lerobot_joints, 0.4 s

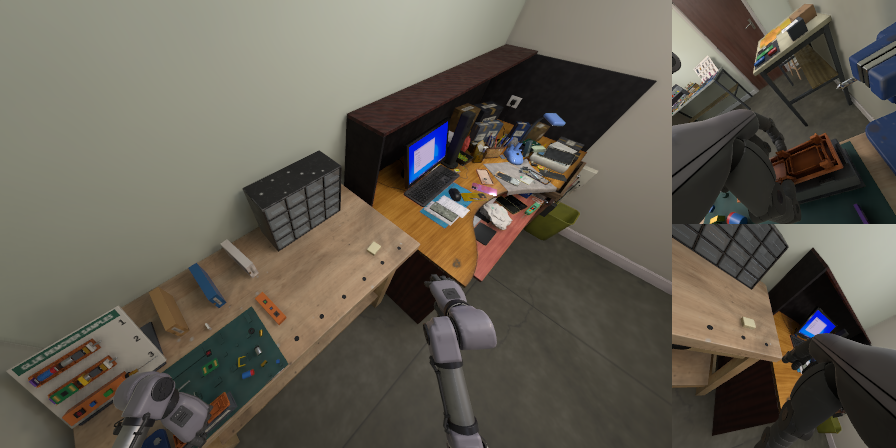R joints -6 6 121 -7 -73 0, 445 -337 1108, 8 -22 -97, 100 -2 9, 96, tips 15 -12 123, 26 105 124, 5 106 125, -16 106 122, -40 102 103. L joints -17 34 103 63 -102 -122, 220 384 950, 3 2 -100, 65 76 4, 21, tips 15 -22 109, 23 -70 110, 5 -45 63, -12 -42 56, -28 -40 51. Torso joints 698. Base. Camera 235 -7 1804, 61 -6 -79, -9 -100 0
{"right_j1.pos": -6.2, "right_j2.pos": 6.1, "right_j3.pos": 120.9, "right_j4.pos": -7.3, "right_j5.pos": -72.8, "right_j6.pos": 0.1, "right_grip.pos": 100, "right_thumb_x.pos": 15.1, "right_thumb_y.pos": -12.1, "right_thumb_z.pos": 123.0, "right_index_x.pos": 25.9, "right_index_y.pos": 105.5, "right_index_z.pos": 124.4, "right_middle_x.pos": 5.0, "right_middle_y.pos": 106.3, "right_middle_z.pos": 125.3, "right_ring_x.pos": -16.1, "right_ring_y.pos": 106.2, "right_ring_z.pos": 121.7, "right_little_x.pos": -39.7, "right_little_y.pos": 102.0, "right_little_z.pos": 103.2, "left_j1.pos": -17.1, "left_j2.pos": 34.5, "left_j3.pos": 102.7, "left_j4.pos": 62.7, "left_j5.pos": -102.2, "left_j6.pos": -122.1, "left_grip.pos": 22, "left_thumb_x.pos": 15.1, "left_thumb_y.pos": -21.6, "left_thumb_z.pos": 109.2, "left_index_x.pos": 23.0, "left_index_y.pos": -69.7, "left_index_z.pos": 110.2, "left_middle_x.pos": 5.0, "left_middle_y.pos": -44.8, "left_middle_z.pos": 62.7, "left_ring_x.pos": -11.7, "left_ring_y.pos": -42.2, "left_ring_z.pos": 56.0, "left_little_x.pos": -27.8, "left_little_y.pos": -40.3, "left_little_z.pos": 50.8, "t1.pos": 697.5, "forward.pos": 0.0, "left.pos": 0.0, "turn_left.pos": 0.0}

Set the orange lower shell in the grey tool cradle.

{"right_j1.pos": -6.2, "right_j2.pos": 6.1, "right_j3.pos": 120.9, "right_j4.pos": -7.3, "right_j5.pos": -72.8, "right_j6.pos": 0.1, "right_grip.pos": 100, "right_thumb_x.pos": 15.0, "right_thumb_y.pos": -12.0, "right_thumb_z.pos": 123.1, "right_index_x.pos": 25.9, "right_index_y.pos": 105.4, "right_index_z.pos": 124.4, "right_middle_x.pos": 5.0, "right_middle_y.pos": 106.3, "right_middle_z.pos": 125.3, "right_ring_x.pos": -16.1, "right_ring_y.pos": 106.2, "right_ring_z.pos": 121.8, "right_little_x.pos": -39.7, "right_little_y.pos": 102.0, "right_little_z.pos": 103.2, "left_j1.pos": -21.1, "left_j2.pos": 35.6, "left_j3.pos": 106.2, "left_j4.pos": 60.5, "left_j5.pos": -95.4, "left_j6.pos": -122.8, "left_grip.pos": 6, "left_thumb_x.pos": 17.2, "left_thumb_y.pos": -39.2, "left_thumb_z.pos": 102.7, "left_index_x.pos": 22.0, "left_index_y.pos": -52.8, "left_index_z.pos": 102.4, "left_middle_x.pos": 5.0, "left_middle_y.pos": -44.8, "left_middle_z.pos": 62.7, "left_ring_x.pos": -11.6, "left_ring_y.pos": -42.3, "left_ring_z.pos": 56.0, "left_little_x.pos": -27.4, "left_little_y.pos": -39.5, "left_little_z.pos": 51.4, "t1.pos": 697.5, "forward.pos": -0.1, "left.pos": 0.0, "turn_left.pos": 0.0}
